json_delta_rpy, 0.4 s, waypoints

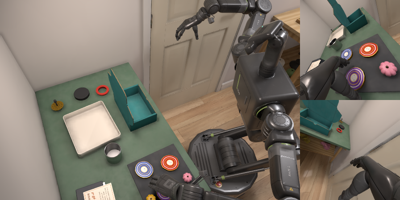R 307 -444 993, 0 0 -100, 100 0 0, 96, tips 15 -12 123, 21 106 124, 4 106 125, -13 107 122, -28 104 102. L 502 383 845, 0 0 -100, -69 73 0, 96, tips 15 12 123, 21 -106 124, 4 -106 125, -13 -107 122, -28 -104 102. Base. Camera 607 674 1817, -5 -62 -78, -100 5 2

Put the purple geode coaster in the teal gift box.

{"right": {"position": {"x": 0.0, "y": 0.0, "z": -0.3}}, "left": {"position": {"x": -0.5, "y": -0.2, "z": -21.8}, "rotation": {"roll": -0.1, "pitch": 0.0, "yaw": 0.1}}, "base": {"forward": 0.0, "left": -0.1, "turn_left": 0.0}}
